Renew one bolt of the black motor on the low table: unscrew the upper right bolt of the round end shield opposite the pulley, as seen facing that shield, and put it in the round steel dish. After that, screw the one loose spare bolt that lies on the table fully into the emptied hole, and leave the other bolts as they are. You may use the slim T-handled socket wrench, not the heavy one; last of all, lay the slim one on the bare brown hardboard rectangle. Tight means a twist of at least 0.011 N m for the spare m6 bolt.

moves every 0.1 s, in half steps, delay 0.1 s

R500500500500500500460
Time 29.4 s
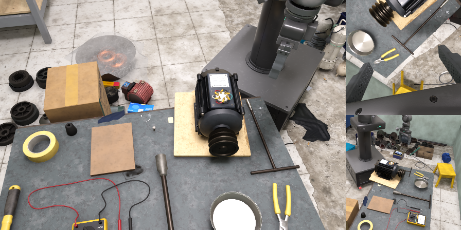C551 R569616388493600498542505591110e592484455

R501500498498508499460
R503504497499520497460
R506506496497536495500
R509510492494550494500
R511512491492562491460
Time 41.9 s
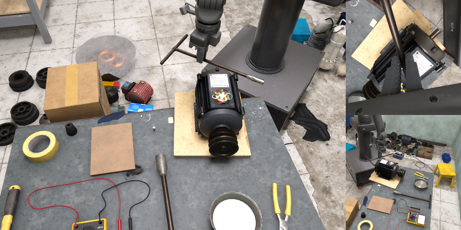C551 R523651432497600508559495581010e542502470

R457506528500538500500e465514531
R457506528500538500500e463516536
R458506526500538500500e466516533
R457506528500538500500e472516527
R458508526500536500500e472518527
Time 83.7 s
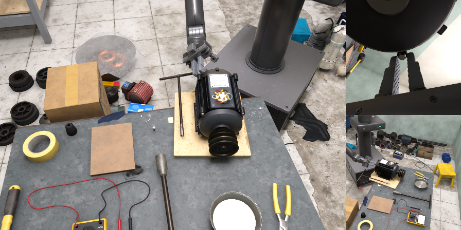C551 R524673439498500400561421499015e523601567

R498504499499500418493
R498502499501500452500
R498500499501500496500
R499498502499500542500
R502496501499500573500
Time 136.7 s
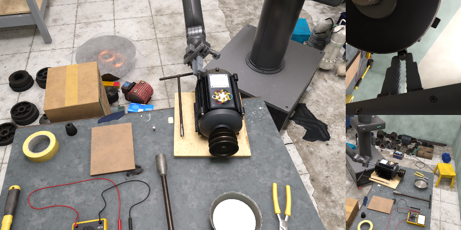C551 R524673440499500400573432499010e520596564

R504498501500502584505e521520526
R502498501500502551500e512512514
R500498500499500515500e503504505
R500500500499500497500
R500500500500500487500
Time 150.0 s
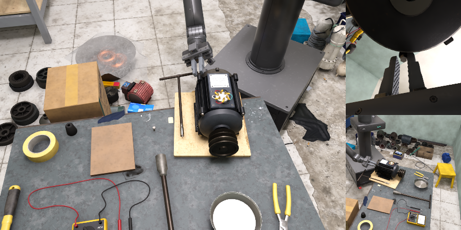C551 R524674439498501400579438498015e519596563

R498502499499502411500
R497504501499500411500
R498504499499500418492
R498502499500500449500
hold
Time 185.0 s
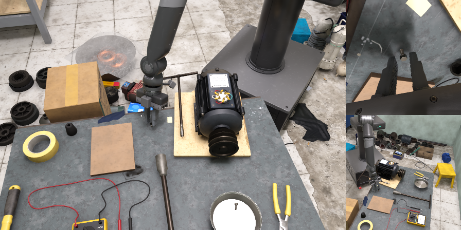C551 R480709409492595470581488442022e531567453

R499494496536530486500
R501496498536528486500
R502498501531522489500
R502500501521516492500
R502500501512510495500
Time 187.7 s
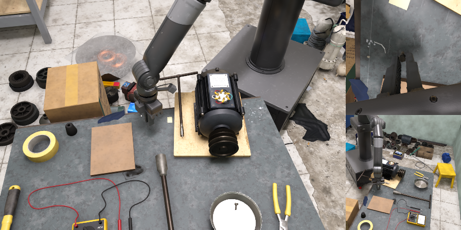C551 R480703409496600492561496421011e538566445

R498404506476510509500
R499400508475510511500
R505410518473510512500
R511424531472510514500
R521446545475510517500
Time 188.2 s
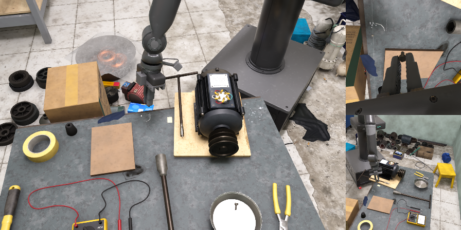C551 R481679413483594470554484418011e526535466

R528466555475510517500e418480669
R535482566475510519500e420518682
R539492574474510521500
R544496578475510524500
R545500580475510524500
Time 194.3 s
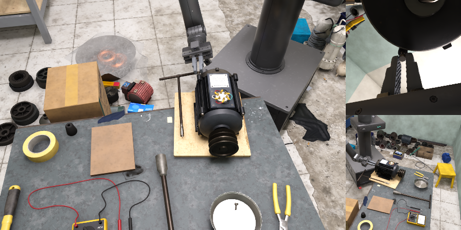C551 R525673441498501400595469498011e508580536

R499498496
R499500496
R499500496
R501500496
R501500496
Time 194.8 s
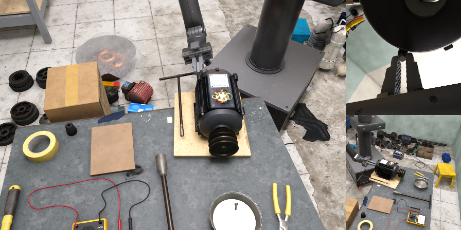C551 R525673440498501400595469498011e508581535

R501500496
R499500496
R500500500
hold
hold
hold
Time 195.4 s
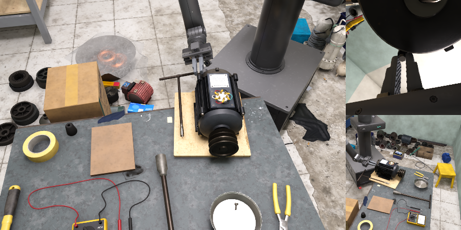C551 R525673440498501400595469498011e508581535

hold
hold
hold
hold
R500498500498502499500
R501498498
hold
R500500500
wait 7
R501498498502498501500
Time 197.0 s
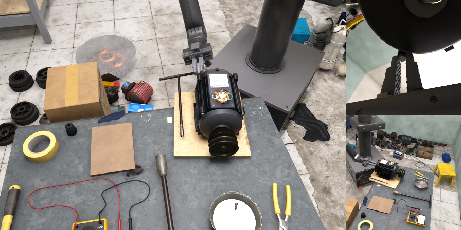C551 R525673440498500400595469498011e508581535

R499500496501498490500
R499500496500500475500
R499500496500500466500
R499500496500500462500
R499500496500500462500
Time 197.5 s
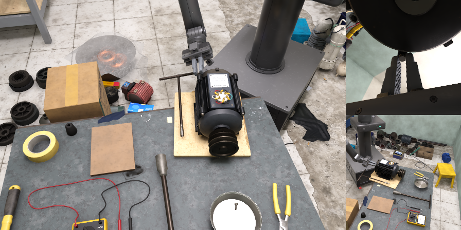C551 R525673440498501400588452498011e508581534

R499500497500500462500
R499500497500500462500
R499500496500500462500
R499500496500500462500
R499500497500500462500
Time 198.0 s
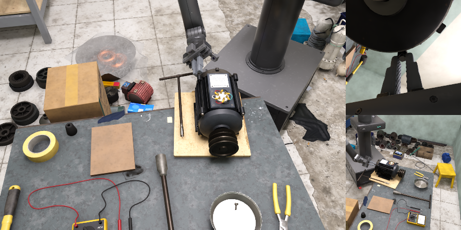C551 R524674440498501400566425498011e507580533

R499500497500500462500
R499500496500500462500
R499502496500500462500
R499502496500500462500
R499502497500500462500
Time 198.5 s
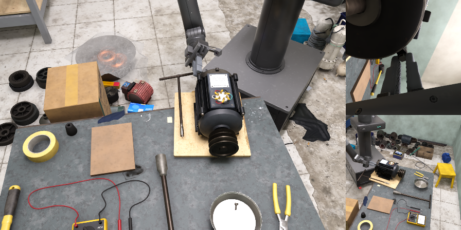C551 R524674440499501400536407499011e507580532

R499502497499502464500
R499500497499502472500
hold
R501500498
R501500498500500500500
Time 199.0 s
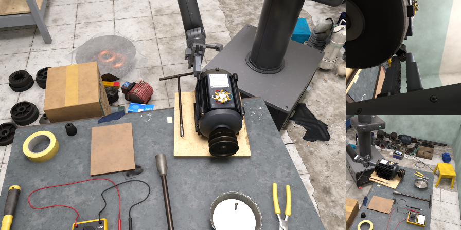C551 R524674440498500400514401500011e507581532

R500500500
hold
R499500502
hold
hold
R500500500
R501500498500500500510
R501500496500500500504
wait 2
R499500497500500506500
R500498500500500540500
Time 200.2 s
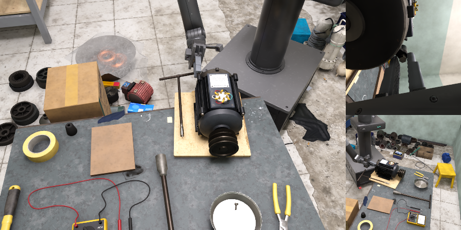C551 R524675439498500400515401500015e507581532

R500496500500500578500
R502494501500500597500
R503494499499500599500
R504496499499500599500e499500508
R504498501501500593492e501500509
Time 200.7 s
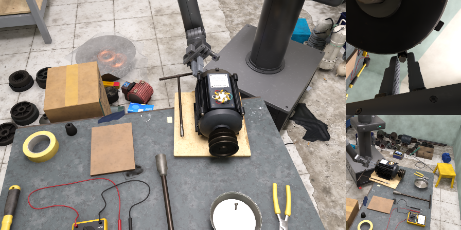C551 R524674439498500400578438499015e507581532

R502498501500500559500
R500498500499500521500
hold
hold
hold
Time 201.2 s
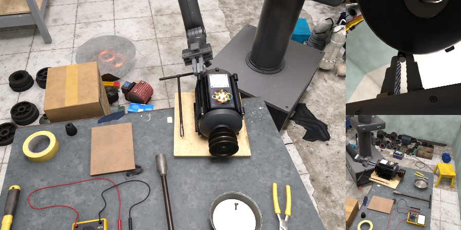C551 R525673439499500400595469499011e507581533

hold
R500500500500500500504
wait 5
R498500499501500471500
R498502499501500439500
R496502499500500416500
R496502499501500401500
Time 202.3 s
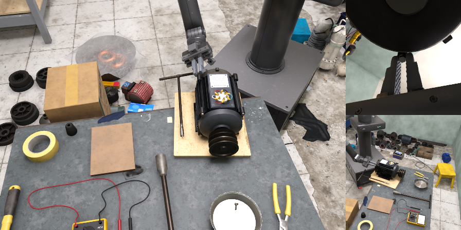C551 R524674439499500400576435499011e507580532

R498504499500500397500e501502498
R498504499500500403510e502506501
R498502499499500439504
hold
hold
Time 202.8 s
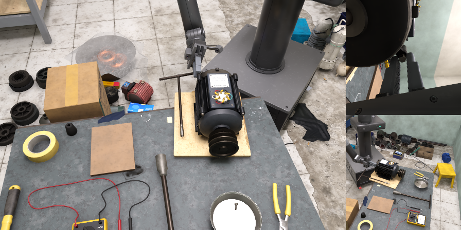C551 R524674439498500400520402500021e507581532

hold
hold
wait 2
R503498505500500538500
R503496509502500577500
R503496509502500591500
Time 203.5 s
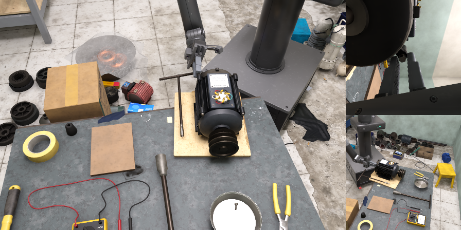C551 R524674440498500400539408499015e507580532

R503496503501500593500
R504496501499500594500e501502509
R504498499499500586492e501504511
R502498501500500552500
R500498500
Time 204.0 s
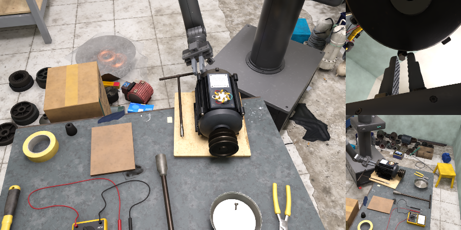C551 R525673440498500400594465498015e507580534

R500500500501500498500
R500500500500500487500
R500500500499500458500
R498502499501500427500
R498502499501500412500
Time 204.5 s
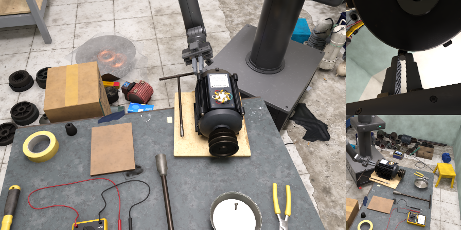C551 R525673440498500400586448498010e507580533

R498502499500500410500
R498502499499500411500
R500502500499500418506e500506500
R501502498500500449500
hold
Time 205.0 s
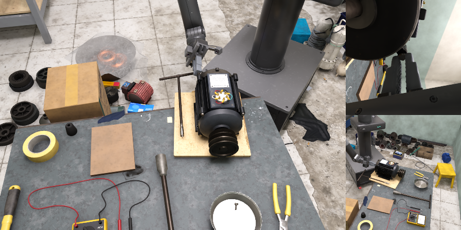C551 R524674440498501400524403499009e507580532

R501500498499500502500
R500500500500500513500
R500498500501500542500
R502496501499500573500
R502496501499500588500
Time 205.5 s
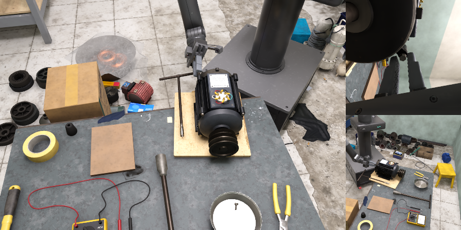C551 R524674440498501400542409499015e507580532

R502496501501500589500
R504496499501500589500e499498508
R504498499501500582492e501500509
R502498501500500551500e501500504
Re499498502
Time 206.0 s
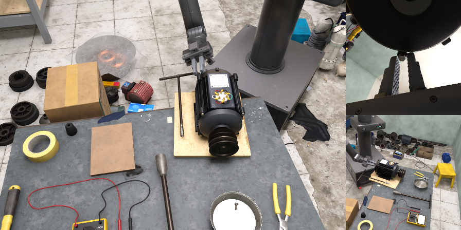C551 R525673440498500400594465498015e507580534

R500498500501500498500
R500500500500500487500
R500500500499500458500
R498500499499500426497
R498502499499500411500
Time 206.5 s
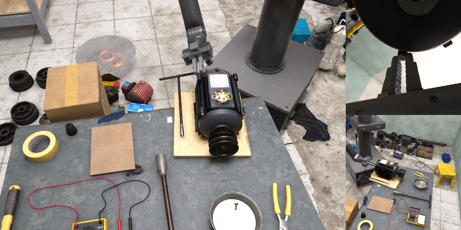C551 R525674440498501400586448498009e507580533

R498502499500500410500
R498502499499500411500
R500502500499500418506e500504500
R500502500500500449500e501504503
hold
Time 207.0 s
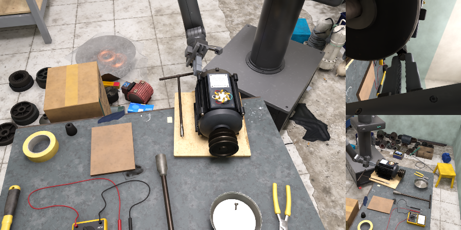C551 R524674440498501400524403499009e507580532

R500500500499498502500
R500498500500500513500
R500498500499500542500
R502496501499500573500
R502496501501500587500
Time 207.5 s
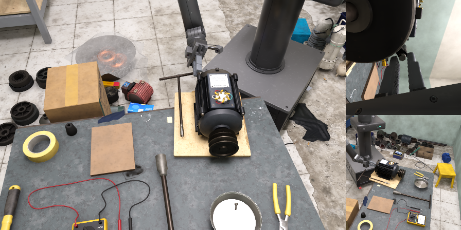C551 R524674440498500400542409499015e507580532

R503496499501500589500
R504498499501500589500e501502509
R504498499500500584500e501504511
R502498501500500552500
hold
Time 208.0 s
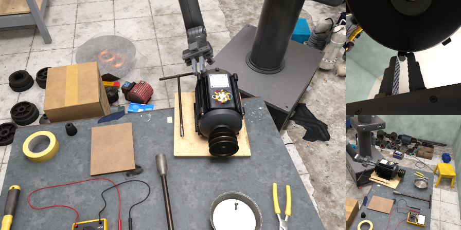C551 R525673440498501400594466498015e507580534

R500498500499500502500
hold
R500500500500500500492
R499500502
R499500502499500497500
R497498501499500496500
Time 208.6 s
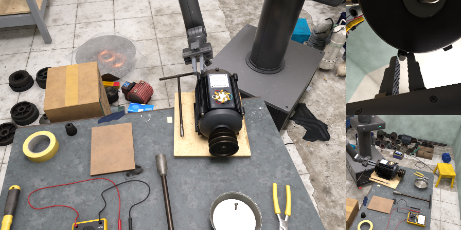C551 R525673440498500400595468498010e507580534

R500500500500500487500
R498500499499500458500
R498500499500500429500
R498502499501500414500
R498502499500500410500
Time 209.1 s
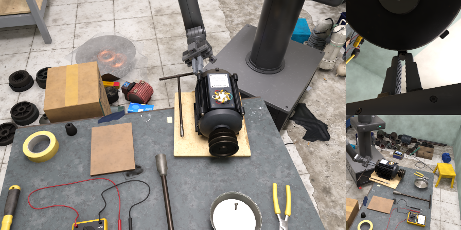C551 R524674440498500400571429498009e507580533

R498502499500498410500
R498502499499498418506e500504500
R498502499500500449500e501506504
R500500500499500485500e501504503
R500498500499500504500
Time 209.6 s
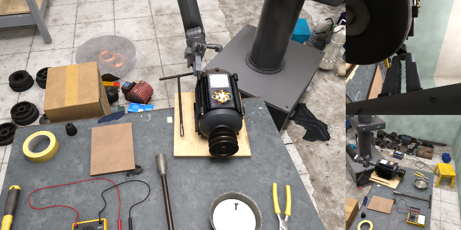C551 R524674440499500400522402500015e507581532

R500500500500500513500
R500498500501500542500
R502496501500500571500
R502496501499500586500
R503496499500500590500
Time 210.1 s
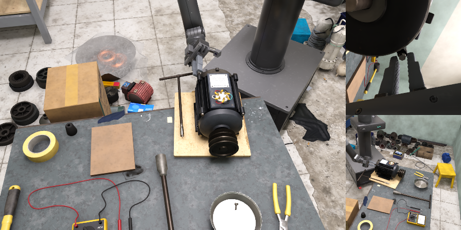C551 R524674440499500400564423499015e507580533

R504496499500500590500
R504498501499500582492
R502500501498500550500
R500500500499502515500
R500498500501502496500
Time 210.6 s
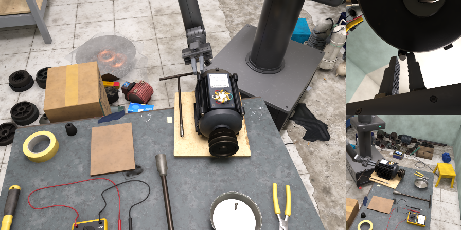C551 R525673440498500400595468499014e507580533

R500498500500500487500
R498500499500500460500
R498500499500500429500e499502502
R498502499499500411500e500502500
R498502499500500410500e501502498
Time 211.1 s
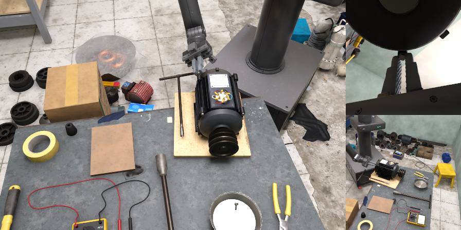C551 R524674440498500400570429498009e507580533

R498502499499498411500
R498502499499500418506
R500502500500500449500
R500500500499500485500
R500500500499500502500
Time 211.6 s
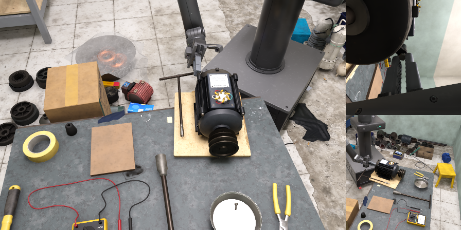C551 R524674440498500400522403500013e507580532

R500498500500500513500
R500498500501500542500
R502496501499500573500
R503496499499500586500
R503496499501500589500e501500509
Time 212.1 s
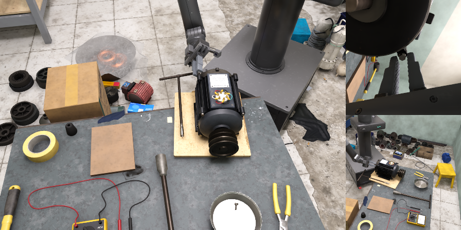C551 R524674440498500400564423499015e507580532

R502498501501500589500
R504498501501500582492
R502498501500500551500
R500498500
R500498500499500497500
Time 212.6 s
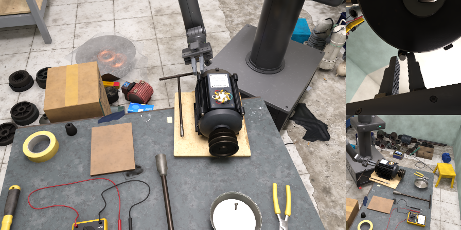C551 R525673440499500400595468499010e507580533

R500500500500500487500
R498500499499500458500
R498500499501500427500
R498502499501500414500
R498502499499500411500
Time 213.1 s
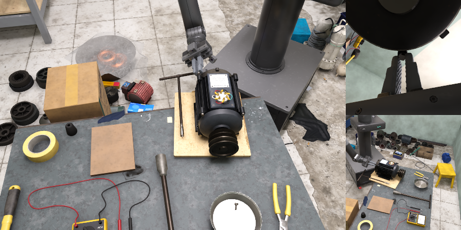C551 R524674440498501400570429499009e507580532

R498502499499500411500e502506501
R498502499500500416506
R500502500500500449500
R500500500
R500500500499500502500
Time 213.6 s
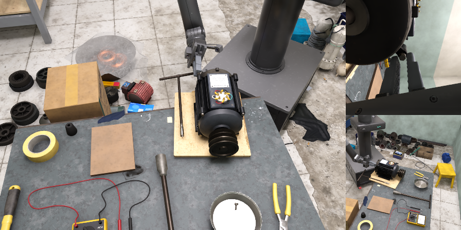C551 R524674440498500400522403499015e507580532

R500498500500500513500
R500498500499500542500
R500496500499500573500
R502496501501500587500
R504496499501500589500
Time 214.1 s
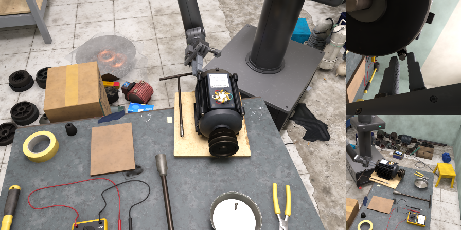C551 R524674440498500400564423499015e507580532

R504498499500500590500e501502509
R504498499500500584500
R502498501500500552500
hold
hold
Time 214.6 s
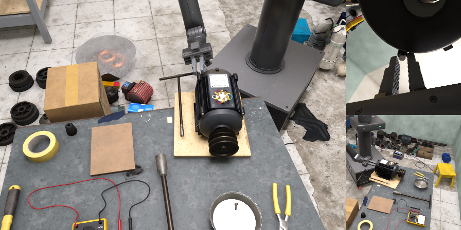C551 R525673440499500400595470499015e507580533

hold
R500500500499500497492
R500500500499500496500
R500500500500500494500
R500498500500500487500
R498500499501500458500
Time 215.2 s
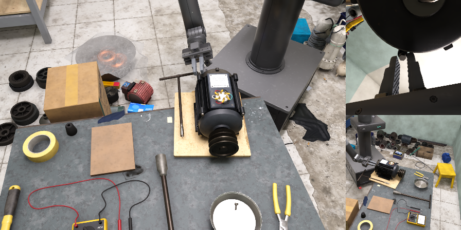C551 R525673440499500400594466499010e507580533

R497500501501500427500
R497502501499500413500
R497502501499500411500
R498502499499500411500e500504500
R498502499500500416506e501504503
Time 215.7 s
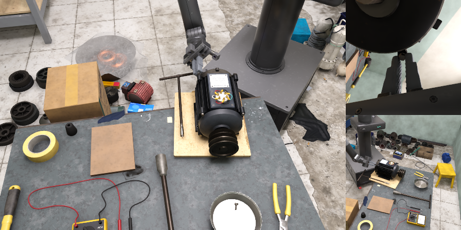C551 R524674440498500400550414499009e507580532

R500502500500500449500
R500500500
R500498500499500502500
R500498500500500513500
R500498500499500542500
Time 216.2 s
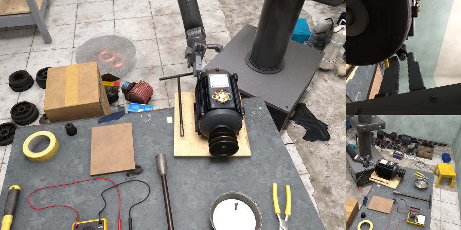C551 R524674440498500400524403500015e507581532

R502498501499500573500
R502496501501500587500
R502496501501500589500
R504496499501500589500
R504498499500500584492
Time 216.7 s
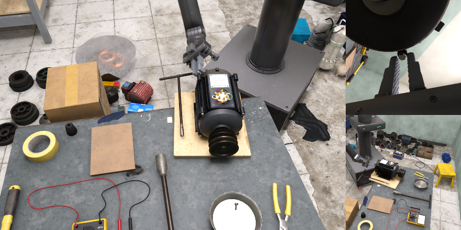C551 R524674440498500400581441499015e507580533

R502498501500500551500
R500500500499500515500
R500500500499500497500e501504509
R500500500500500487500
R498500499501500458500
